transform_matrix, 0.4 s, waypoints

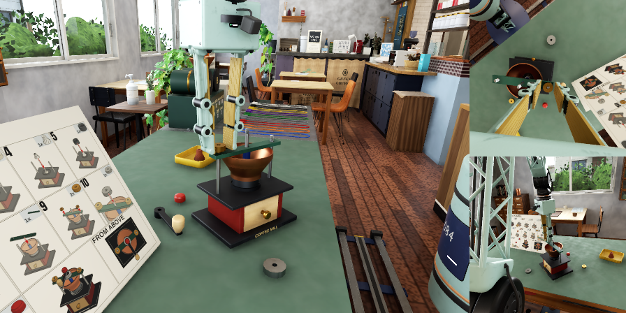R 639 94 204, 0 0 -100, 67 74 0, 38. Camera 503 674 380, 17 -93 -34, -98 -19 2
matrix: -0.738 0.674 -0.001 0.639 0.674 0.738 0.002 0.094 0.002 0.000 -1.000 0.204; gripper: 0.038

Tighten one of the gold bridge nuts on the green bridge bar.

matrix: -0.912 0.409 -0.003 0.640 0.409 0.912 0.000 0.094 0.003 -0.001 -1.000 0.204
